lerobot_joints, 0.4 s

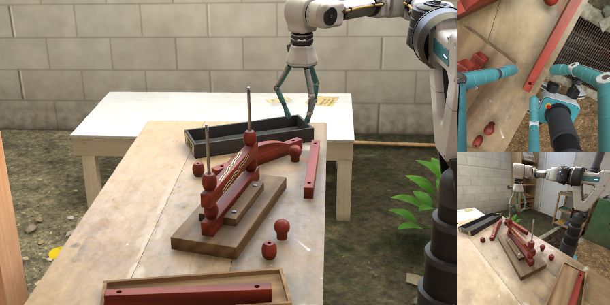R joints 100 102 -95 143 90 -92 -127, 322 -434 923, 0 0 -100, -98 21 0, 56, tips 0 -35 200, 30 17 200, -29 17 199. Torso joints 323. Base. Camera 494 1457 1612, 2 -92 -39, -100 0 -4
{"j1.pos": 99.9, "j2.pos": 102.4, "j3.pos": -94.7, "j4.pos": 142.9, "j5.pos": 90.3, "j6.pos": -92.2, "j7.pos": -127.2, "grip.pos": 32, "thumb_x.pos": 0.0, "thumb_y.pos": -34.5, "thumb_z.pos": 199.5, "index_x.pos": 29.6, "index_y.pos": 17.2, "index_z.pos": 199.6, "middle_x.pos": -29.2, "middle_y.pos": 17.3, "middle_z.pos": 199.5, "t1.pos": 323.1, "forward.pos": 0.0, "left.pos": 0.0, "turn_left.pos": 0.0}

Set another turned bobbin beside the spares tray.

{"j1.pos": 105.7, "j2.pos": 90.2, "j3.pos": -82.6, "j4.pos": 139.9, "j5.pos": 105.2, "j6.pos": -102.6, "j7.pos": -114.4, "grip.pos": 32, "thumb_x.pos": 0.0, "thumb_y.pos": -33.7, "thumb_z.pos": 199.4, "index_x.pos": 29.9, "index_y.pos": 17.4, "index_z.pos": 199.6, "middle_x.pos": -29.5, "middle_y.pos": 17.5, "middle_z.pos": 199.5, "t1.pos": 323.1, "forward.pos": 0.0, "left.pos": 0.0, "turn_left.pos": 0.0}
